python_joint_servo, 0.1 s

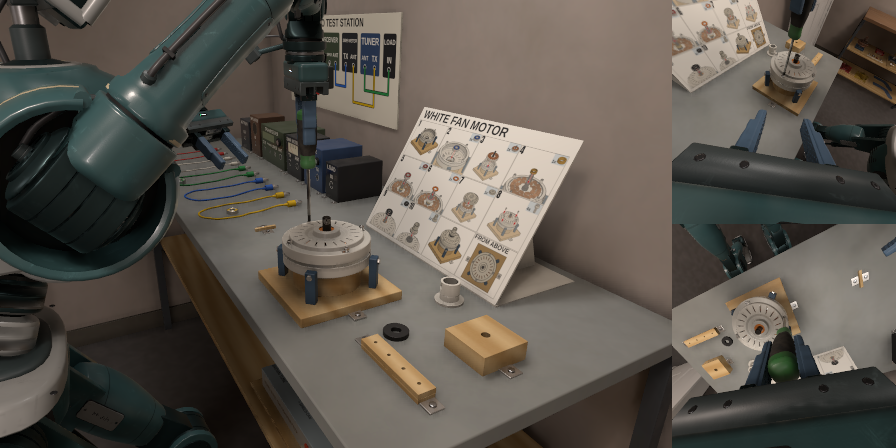R joints 133 1 -112 82 -43 81 77, 408 54 264, 0 1 -100, 16 99 1, 29. L joints 93 104 -90 137 -50 48 -48, 325 230 194, 33 -77 -55, -92 -40 1, 48. Torso joints 322. Base. Camera 50 -731 436, 44 82 -36, 88 -47 0
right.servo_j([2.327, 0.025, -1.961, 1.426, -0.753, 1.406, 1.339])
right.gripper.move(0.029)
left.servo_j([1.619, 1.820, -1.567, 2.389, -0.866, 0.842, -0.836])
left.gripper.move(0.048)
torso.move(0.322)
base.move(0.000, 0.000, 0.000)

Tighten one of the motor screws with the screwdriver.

right.servo_j([2.401, -0.026, -2.067, 1.420, -0.643, 1.357, 1.797])
right.gripper.move(0.001)
left.servo_j([1.619, 1.818, -1.568, 2.389, -0.868, 0.840, -0.835])
